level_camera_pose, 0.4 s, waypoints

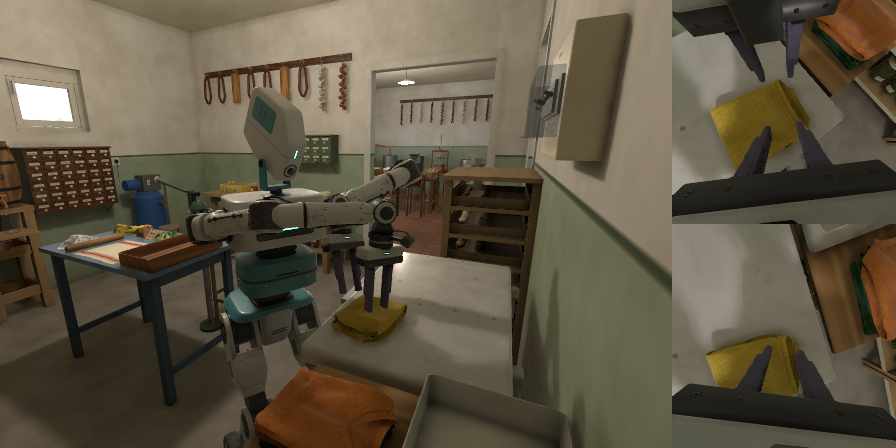R 107 434 824, -6 100 -8, -83 -9 -56, 46. L 41 430 924, 14 91 -39, -83 -11 -55, 46. Base. Camera 1388, 0 24 97, 100 1 0
R527609456494600492417491444046 L510608481514591461417489445046 B500500500

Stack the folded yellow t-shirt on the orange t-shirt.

R527609456495600492417491444046 L510608481515591461417490445046 B500500530
